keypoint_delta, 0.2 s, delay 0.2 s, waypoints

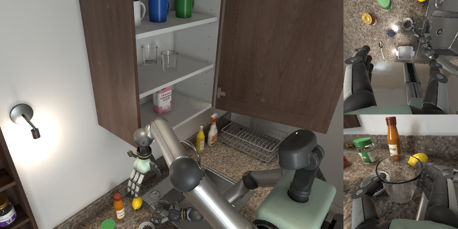R -85 1189 993, -95 20 22, 23 -1 97, 67, tips 0 -44 145, 23 41 147, 0 41 147, -23 40 147. L -106 811 835, 0 100 0, 67 0 74, 126, tips 0 76 145, 23 -74 147, 0 -74 147, -23 -74 147. Camera 1258, 0 49 87, 100 -1 0

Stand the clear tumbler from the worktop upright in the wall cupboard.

R520430500503500514497500486t500517498i500492500m500489499r500489499 L501500500499500499499499499
